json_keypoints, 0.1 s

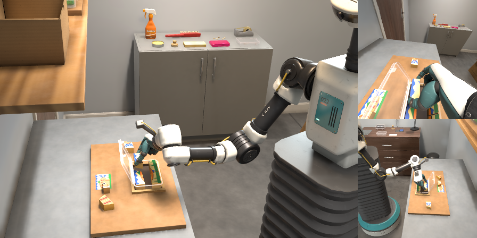R 463 -475 86, 43 -29 -85, -55 -83 1, 36, tips 15 11 124, 15 80 125, 6 44 66, -10 42 59, -22 41 54. Base. Camera 1057 676 952, -49 -73 -48, -84 54 4
{"arm": {"points": [410.7, -439.9, 188.6, 478.3, -451.5, 86.2, 447.2, -498.6, 86.6], "thumb": [15.0, 10.8, 124.3], "index": [14.9, 80.4, 125.5], "middle": [6.2, 44.1, 66.3], "ring": [-10.2, 41.5, 59.3], "little": [-21.6, 41.2, 53.6]}, "base": [0.0, 0.0, 0.000]}

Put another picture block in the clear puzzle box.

{"arm": {"points": [410.4, -440.1, 181.7, 473.8, -458.3, 79.4, 450.7, -492.8, 79.6], "thumb": [15.9, 16.5, 124.7], "index": [15.8, 75.1, 125.1], "middle": [6.2, 44.1, 66.2], "ring": [-10.4, 41.7, 59.2], "little": [-21.2, 41.1, 53.4]}, "base": [0.2, 0.0, 0.000]}
